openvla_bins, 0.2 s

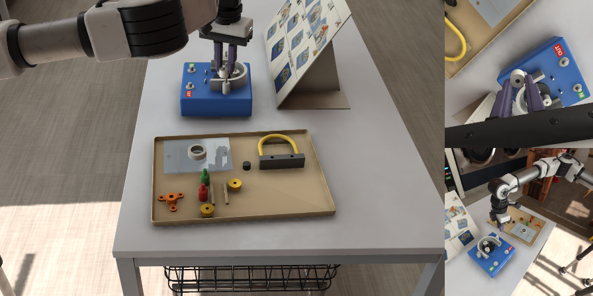R 7 -191 1163, -1 77 64, -93 -24 27, 19. Base. Camera 750, 0 -77 -64

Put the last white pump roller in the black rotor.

126 110 157 129 138 137 0 128 128 128
